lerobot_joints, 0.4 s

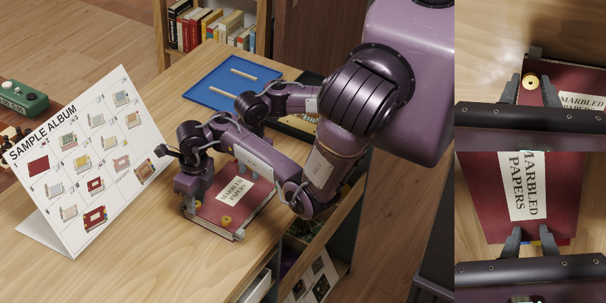R joints 8 -2 -23 80 -39 -87 -28, 434 -35 50, 0 0 -100, 100 0 0, 30. L joints 13 -9 -16 73 64 -85 138, 477 141 55, -1 0 -100, 8 -100 0, 33. Torso joints 926. Base. Camera -229 1032 1204, 43 -62 -65, -83 -56 0
{"right_j1.pos": 8.5, "right_j2.pos": -1.5, "right_j3.pos": -22.7, "right_j4.pos": 79.6, "right_j5.pos": -39.0, "right_j6.pos": -87.2, "right_j7.pos": -28.5, "right_grip.pos": 27, "left_j1.pos": 12.6, "left_j2.pos": -8.5, "left_j3.pos": -16.0, "left_j4.pos": 73.3, "left_j5.pos": 64.3, "left_j6.pos": -85.3, "left_j7.pos": 137.9, "left_grip.pos": 30, "t1.pos": 925.9, "forward.pos": 0.0, "left.pos": 0.0, "turn_left.pos": 0.0}

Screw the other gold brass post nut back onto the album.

{"right_j1.pos": 8.6, "right_j2.pos": -1.4, "right_j3.pos": -22.8, "right_j4.pos": 79.2, "right_j5.pos": -38.9, "right_j6.pos": -87.1, "right_j7.pos": -28.5, "right_grip.pos": 27, "left_j1.pos": 12.7, "left_j2.pos": -8.5, "left_j3.pos": -16.0, "left_j4.pos": 73.2, "left_j5.pos": 64.3, "left_j6.pos": -85.3, "left_j7.pos": 137.9, "left_grip.pos": 0, "t1.pos": 925.7, "forward.pos": 0.0, "left.pos": -0.1, "turn_left.pos": 0.0}
